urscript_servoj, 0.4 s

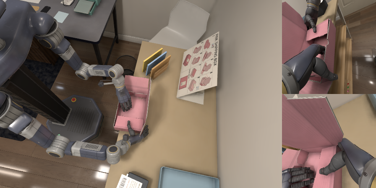R joints 23 38 -27 64 67 -66 23, 614 -78 839, -13 89 -45, 97 2 -25, 96, tips 17 -8 123, 21 106 124, 4 107 125, -13 107 122, -28 104 102. L joints -5 25 -6 95 26 -93 -38, 481 58 800, -1 5 -100, -55 83 5, 96, tips 16 7 123, 21 -106 124, 4 -106 126, -13 -107 122, -28 -104 102. Torso joints 507. Base. Camera 612 -302 1753, -2 42 -91, 98 19 7
servoj([0.3976, 0.6694, -0.4746, 1.1211, 1.1746, -1.1435, 0.4034]) # right
rq_move(0) # right
set_thumb([0.017, -0.008, 0.123]) # right
set_index([0.021, 0.106, 0.124]) # right
set_middle([0.004, 0.107, 0.125]) # right
set_ring([-0.013, 0.107, 0.122]) # right
set_little([-0.028, 0.104, 0.102]) # right
servoj([-0.0857, 0.4361, -0.1044, 1.6568, 0.4458, -1.6270, -0.6705]) # left
rq_move(0) # left
set_thumb([0.016, 0.007, 0.123]) # left
set_index([0.021, -0.106, 0.124]) # left
set_middle([0.004, -0.106, 0.126]) # left
set_ring([-0.013, -0.107, 0.122]) # left
set_little([-0.028, -0.104, 0.102]) # left
set_torso([0.507])
set_base([0.000, 0.000, 0.0000])

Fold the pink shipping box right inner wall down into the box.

servoj([0.3939, 0.6674, -0.4791, 1.1225, 1.1673, -1.1385, 0.4013]) # right
set_thumb([0.013, -0.006, 0.123]) # right
set_middle([0.004, 0.106, 0.125]) # right
servoj([-0.0923, 0.4483, -0.1172, 1.6164, 0.4254, -1.6536, -0.6669]) # left
set_thumb([0.016, 0.008, 0.123]) # left
set_index([0.022, -0.106, 0.124]) # left
set_middle([0.005, -0.102, 0.127]) # left
set_torso([0.506])
set_base([0.000, 0.000, -0.0001])
